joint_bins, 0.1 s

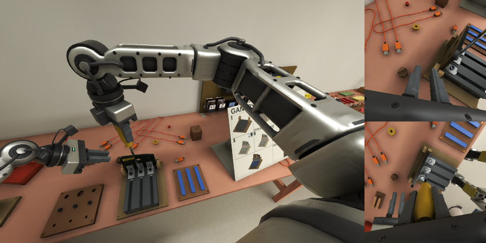R joints 99 11 -88 89 -81 94 -41, 419 19 271, 0 0 -100, -87 -49 0, 25. L joints 48 48 -57 93 -83 58 129, 488 126 131, 15 -70 -70, -98 -20 -1, 18. Torso joints 477. Base. Camera 118 -35 539, 70 -31 -64, -41 -91 0

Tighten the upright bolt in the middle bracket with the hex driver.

126 128 130 128 126 130 84 36 128 128 128 128 128 128 128 42 128 128 128 128
